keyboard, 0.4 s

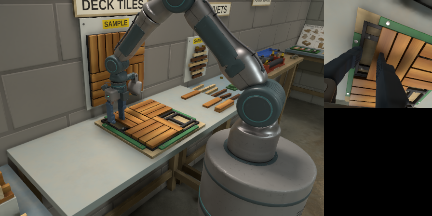R -155 534 1003, 3 100 5, 65 -6 75, 40. Base. Camera 582, 2 43 90, 100 -5 0

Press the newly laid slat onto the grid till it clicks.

> d1 r5 w1
